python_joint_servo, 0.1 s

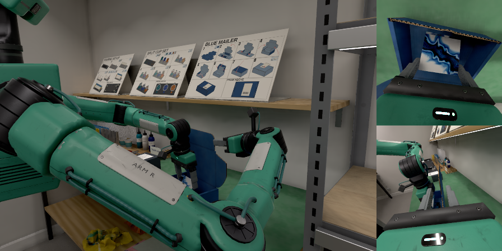R joints 48 44 -44 90 133 -63 107, 627 -145 255, 0 99 -16, 100 1 2, 34. L joints 76 17 -92 97 68 -84 81, 563 -16 83, 15 0 -99, 1 100 0, 95. Torso joints 657. Base. Camera 73 -781 473, 54 82 -19, 83 -56 -3
right.servo_j([0.832, 0.769, -0.765, 1.564, 2.329, -1.101, 1.868])
right.gripper.move(0.034)
left.servo_j([1.330, 0.293, -1.598, 1.686, 1.179, -1.473, 1.411])
left.gripper.move(0.095)
torso.move(0.657)
base.move(0.000, 0.000, 0.000)

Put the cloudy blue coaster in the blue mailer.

right.servo_j([0.831, 0.768, -0.765, 1.562, 2.330, -1.102, 1.866])
left.servo_j([1.300, 0.279, -1.611, 1.623, 1.153, -1.436, 1.373])
left.gripper.move(0.086)
